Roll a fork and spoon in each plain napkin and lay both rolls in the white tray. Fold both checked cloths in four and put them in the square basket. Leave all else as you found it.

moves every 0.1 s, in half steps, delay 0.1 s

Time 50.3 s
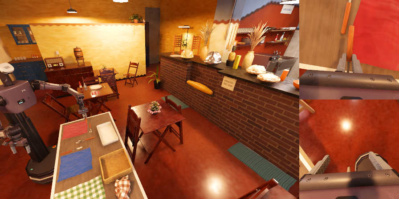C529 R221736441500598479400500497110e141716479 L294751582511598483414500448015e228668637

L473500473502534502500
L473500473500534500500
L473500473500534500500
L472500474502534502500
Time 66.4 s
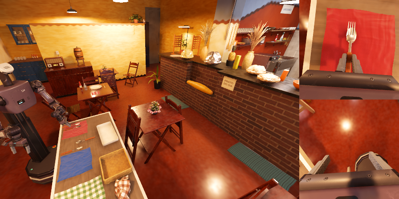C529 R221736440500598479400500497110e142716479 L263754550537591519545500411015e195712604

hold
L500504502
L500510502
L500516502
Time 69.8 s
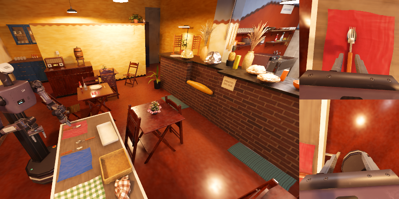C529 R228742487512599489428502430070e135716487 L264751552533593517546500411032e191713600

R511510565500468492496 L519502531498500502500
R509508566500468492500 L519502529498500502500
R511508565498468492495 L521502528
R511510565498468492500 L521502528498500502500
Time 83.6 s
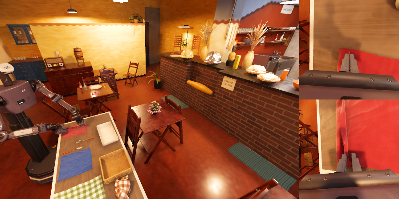C529 R257758535517579559539550423014e178704461 L301761562506590544542537417002e228678581

R498480484
R499480486
R499482488
R498484490
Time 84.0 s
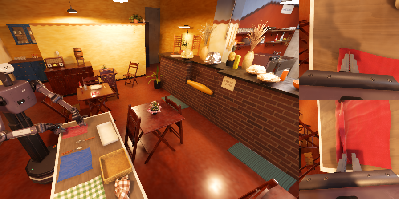C529 R257755531517579559539550423014e178703459 L301761562506590544542537417002e228678581

R498488492
hold
hold
hold
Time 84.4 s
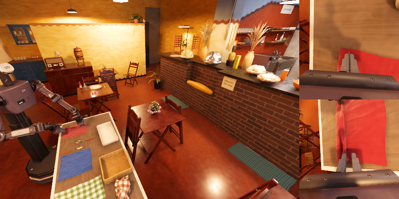C529 R257752529517579559539550423014e178702458 L301761562506590544542537417002e228678581

hold
R496496501498500492500
R494492501494502483503
R490490500490502474500
R490488500489504468504
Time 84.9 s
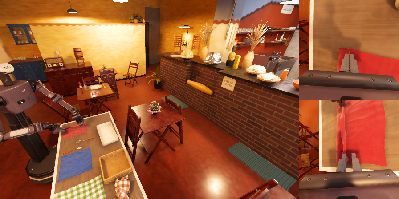C529 R257751529524579557543544421014e175703456 L301761562506590544542537417002e228678581

R490486502488504466500
R488484503488504466505
R488484503488502466500
R490486502488502464500
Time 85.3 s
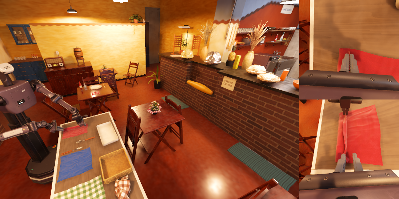C529 R255749529545575549550524417019e162704452 L301761562506590544542537417002e228678581

R490484500488504464500
R490484500488504466503
R490484502488504466500
R490484502488504464500
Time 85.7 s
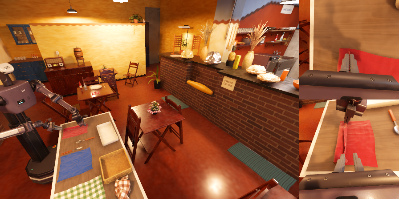C529 R253746529562566542552505415022e151703448 L301761562506590544542537417002e228678581

R492488502484498467500
R497494505481492469503
R499498506479490472500
R497498507477488472500
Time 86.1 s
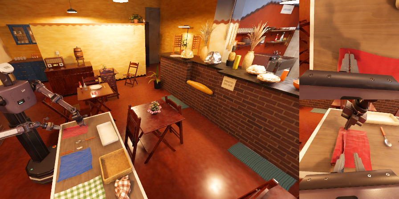C529 R251744530577552536552479417025e146702447 L301761562506590544542537417002e228678581

R495498507477488472500
R495500507477488472504
R495498507477488472500
R496498509479490472500
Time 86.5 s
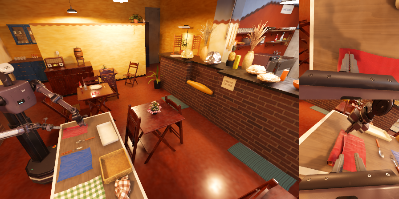C529 R251744531584542535553455428029e145703447 L301761562506590544542537417002e228678581

R496500509479490472500
R496498509477488472503
R495498507478488474500
R494498508478488474500
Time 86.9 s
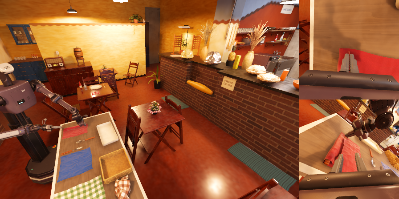C529 R250744533588530537547433442032e145704448 L301761562506590544542537417002e228678581

R494498510479488472500
R494498510479490472503
R494500510478490474500
R494500510478488474500
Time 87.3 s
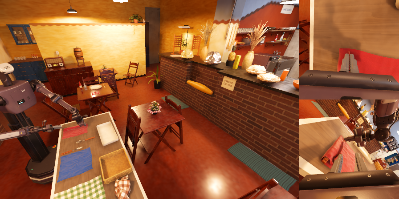C529 R250744534590519540537418456035e146704449 L301761562506590544542537417002e228678581

R494498510478488474500
R494498510476490475500
R496502509474494477500e517502504
R498502509471498480500
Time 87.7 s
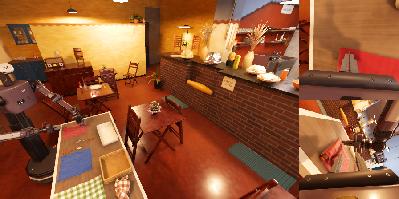C529 R249744536589509545523406475035e148704449 L301761562506590544542537417002e228678581

R498502509469498480500
R498502509469498480500
R498502509469498480500
R498502509469500480500
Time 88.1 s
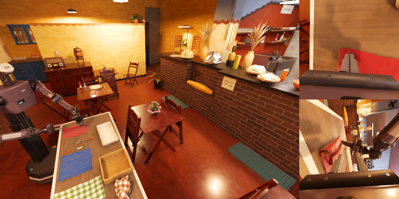C529 R248744538589506545506400501035e151705450 L301761562506590544542537417002e228678581

R498502509471498480500
R500502508471498480500
R498502509469498480500
R498502509469500480500
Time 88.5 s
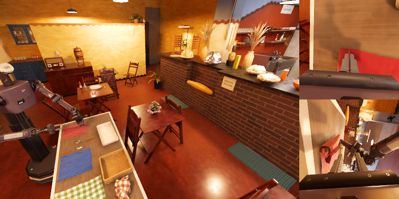C529 R248745539589503545493402521035e153706452 L301761562506590544542537417002e228678581

R498502509469500480500
R498502511469498482500
R500502508469498482500
R499504506469498482500
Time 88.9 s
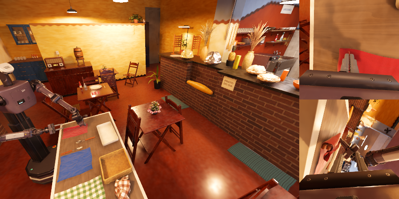C529 R249746541589501545478414546035e155706453 L301761562506590544542537417002e228678581

R499504504469500482500
R499504504467500483500
R501504506467500483500
R503506505467500483500
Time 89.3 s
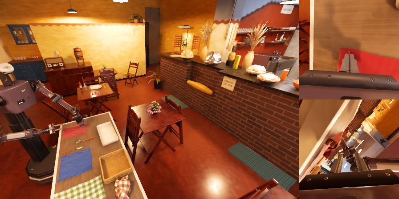C529 R249747542589500545467432565035e157707454 L301761562506590544542537417002e228678581

R501506504467500483500
R500504502467500483500
R501504504467500483500
R501506504468500485500
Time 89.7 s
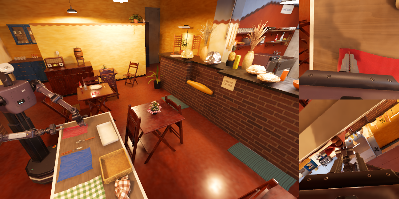C529 R249748542589500545459455580035e160707455 L301761562506590544542537417002e228678581

R501506504470500484500e521498503
R501504504469500482500
R503504505467500483500
R503506503468500485500
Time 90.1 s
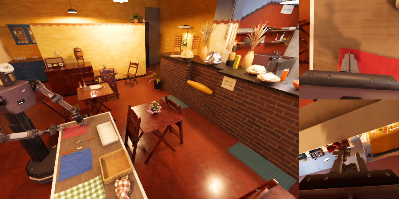C529 R250750543589500545455481587035e163707456 L301761562506590544542537417002e228678581

R498504502475500487500
R498502502484500491500
R498500502493500495500
hold
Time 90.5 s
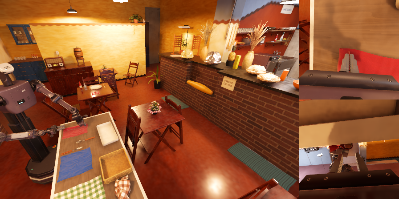C529 R251751543589500545455500589035e165707457 L301761562506590544542537417002e228678581

hold
R500506502
R500512502
R500518502
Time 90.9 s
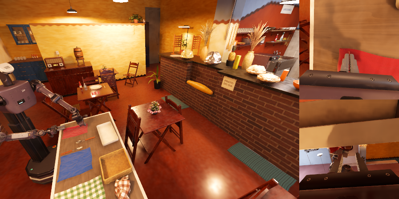C529 R251752544589500545455500589035e165707457 L301761562506590544542537417002e228678581

R500522502
R500522500
R498520500
R498518502
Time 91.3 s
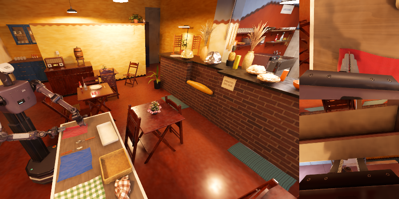C529 R251757544589500545455500589035e165708460 L301761562506590544542537417002e228678581

R498514502
R500512500
R500512500
R498508500
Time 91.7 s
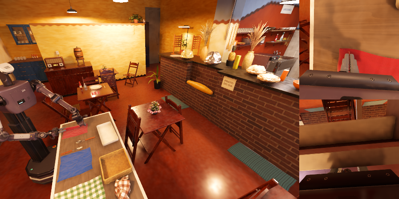C529 R251760544589500545455500589035e165710463 L301761562506590544542537417002e228678581

R498504500
R498502500
hold
hold
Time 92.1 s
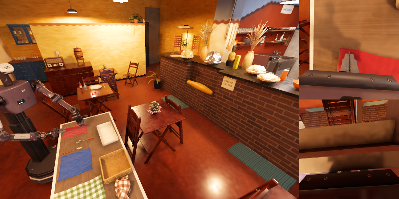C529 R251761544589500545455500589035e165710464 L301761562506590544542537417002e228678581

R498500502498500500495
hold
hold
R498498500
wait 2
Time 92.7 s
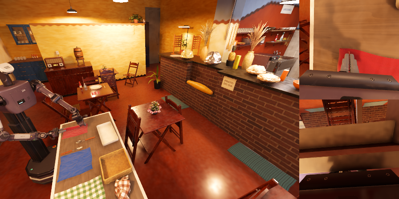C529 R251761544589500545455500589030e165710464 L301761562506590544542537417002e228678581

R498498500500500500495
hold
hold
R498500500500500500495
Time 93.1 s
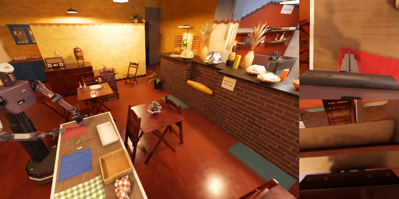C529 R251761544589500545455500589025e165710463 L301761562506590544542537417002e228678581

hold
hold
R498498502500500500492
hold
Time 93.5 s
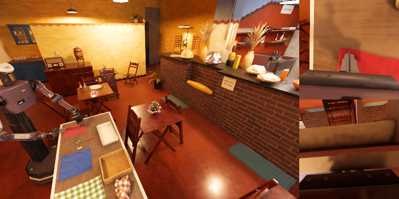C529 R251761544589500545455500589020e165710464 L301761562506590544542537417002e228678581

hold
hold
R498500500500500500492
hold
hold
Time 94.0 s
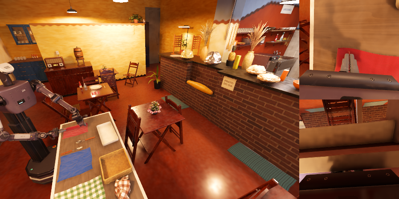C529 R251761544589500545455500589018e165710464 L301761562506590544542537417002e228678581

hold
hold
hold
L494498501500500500512
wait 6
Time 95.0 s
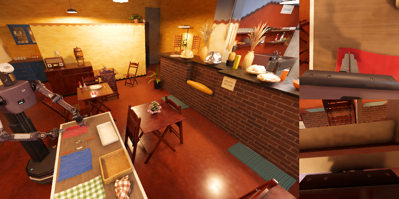C529 R251761544589500545455500589018e165710464 L301761562506590544542537417002e228678581

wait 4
L495496503
L493496506
hold
hold
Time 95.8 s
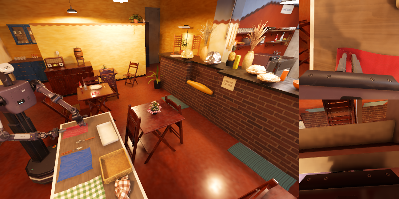C529 R251761544589500545455500589018e165710464 L301761562506590544542537418014e228679582

hold
L498494498499500496500
L501492494497502495500
L504492489496502493500
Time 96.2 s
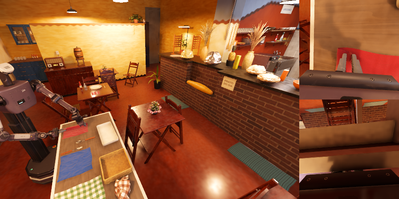C529 R251761544589500545455500589018e165710464 L301761562507590544543537417014e228679582

L505490485496502491500
L504484481492502492500
L501478479490502490500
L499472476486500491500
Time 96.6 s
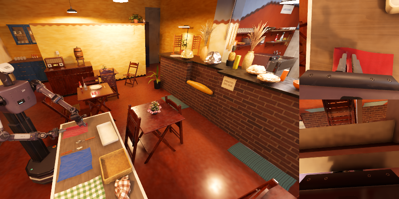C529 R251761544589500545455500589018e165710464 L302760559513590541543532416014e227682585

L494468473484500491509
L487464468484500491500
L475466463485500495524
L466466456485500497500
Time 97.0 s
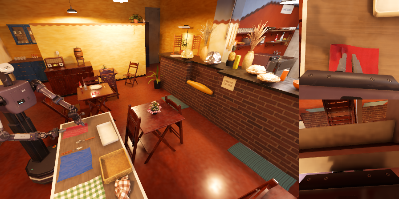C529 R251761544589500545455500589018e165710464 L302752552520594529545518412014e224688589

L458466450485500497540
L454466451485500497500
L456466452485498497520e472520478
L465474463489498498500
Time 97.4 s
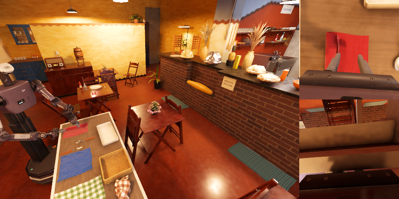C529 R251761544589500545455500589018e165710464 L293745541522596518545506411054e217695587

L476482475492500500500
L487490489496500499500
hold
hold
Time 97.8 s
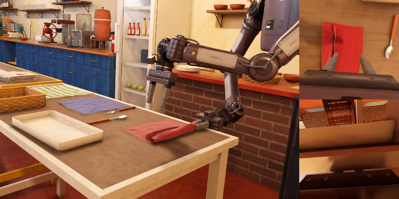C513 R547588521428500430570500428018e606537623 L510568518481597482430500571061e596525494

L502500498
hold
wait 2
L500500500
hold
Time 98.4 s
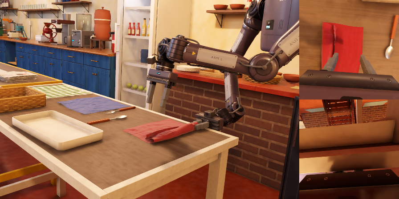C513 R547588521428500430570500428018e606537623 L510568518481597482430500571061e596525494

hold
hold
R502496500489500491500
R500492500480500480500
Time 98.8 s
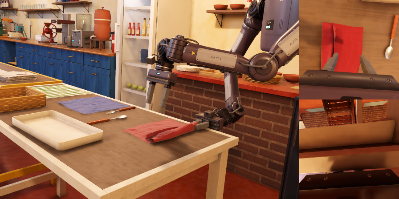C513 R547588521428500430570499428018e606537623 L509568518481597482430500571061e596525494

R500490502476500476500
R500490504476500476500
R500494502476500476500
R498492502476500476500
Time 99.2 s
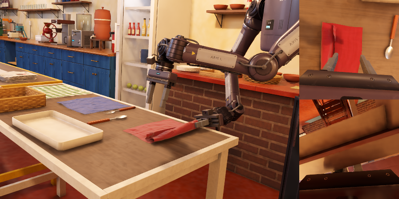C513 R547587522428501430567473431018e608537625 L509568518481597482430500571061e596525494

R498492502478500476500
R498494504478500476500
R498494504476500476500
R498494504476500476500
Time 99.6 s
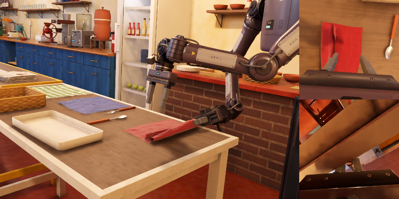C513 R546586522429502430560449438018e609537627 L509568518481597482430500571061e596525494

R500494502478500476500
R500496502478500476500
R498496504478502476500
R498496504476502476500
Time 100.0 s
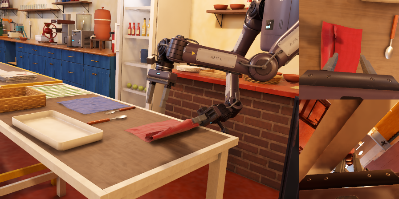C513 R545585523429502430548428449018e611537628 L509568518481597482430500571061e596525494

R498498504476500476500
R498498504478500476500
R498498504478502476500
R498498504478502476500
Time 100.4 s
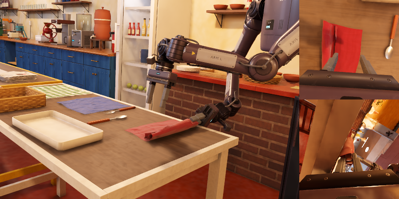C513 R544585524429503430532413463018e613537630 L509568518481597482430500571061e596525494

R498498504478500476500
R498500504476500476500
R498500502476502476500
R498500502476502476500
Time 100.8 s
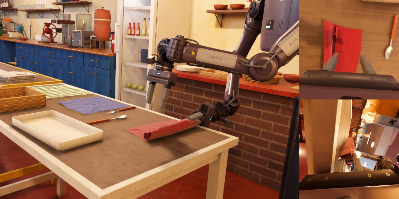C513 R543585525429504430515403480018e615537630 L509568518481597482430500571061e596525494

R498500504478502476500
R498500504478502478500e500500500
R498498504476502478500
R498496504476500476500
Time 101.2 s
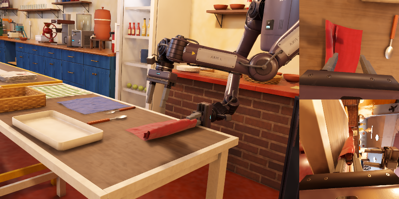C513 R542585526428504430497400498018e616537630 L510568518481597482430500571061e596525494

R498496502476500476500
R498496502476502478500
R498496504476502478500
R498496504476502478500
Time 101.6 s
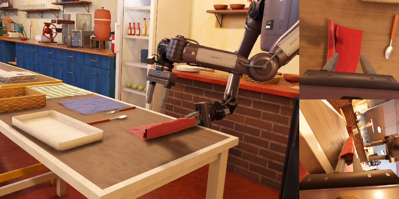C513 R542585527429504430479404517018e618537631 L509568518481597482430500571061e596525494

R498498504476500478500
R498500504476500478500
R498500504476502478500
R498498504476502478500
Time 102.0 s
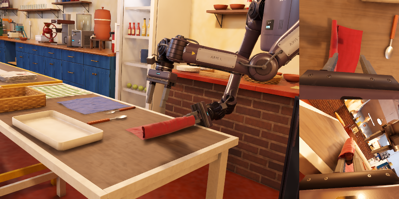C513 R540585528429503430463414535018e620538631 L509568518481597482430500571061e596525494

R500500502476500476500
R498500504476500478500
R498500504476500478500
R498500502476500478500
